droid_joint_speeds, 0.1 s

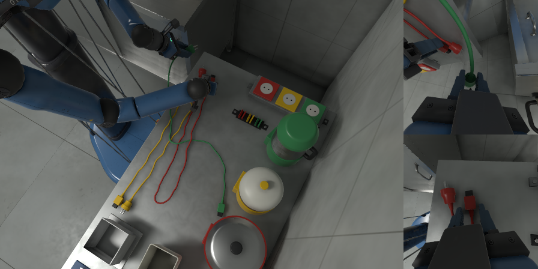R joints -47 18 76 28 -74 -61, 377 248 22, -10 55 -83, 97 24 4, 38. L joints -28 -45 145 -40 -92 -104, 249 287 122, 40 51 -76, -79 61 0, 27. Torso joints 711. Base. Camera 701 -285 1174, -20 27 -94, 86 51 -4

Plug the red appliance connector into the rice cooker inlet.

[-0.13, 0.01, -0.01, -0.10, 0.14, 0.28, 0.59, -0.01, -0.01, 0.00, 0.00, 0.00, 0.01, 0.89, 0.000, 0.000, 0.000, 0.00]
